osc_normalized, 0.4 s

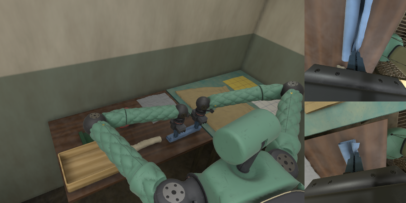R 632 -238 48, 1 0 -100, -99 -15 -1, 2. L 600 -65 48, 0 1 -100, -99 -15 0, 2. Camera -224 486 1073, 72 -32 -62, -35 -93 7

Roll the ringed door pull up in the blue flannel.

[0.196, 0.029, 0.009, 0.000, 0.000, 0.000, 0.90, 0.192, 0.029, 0.002, 0.000, 0.000, 0.000, 0.91]
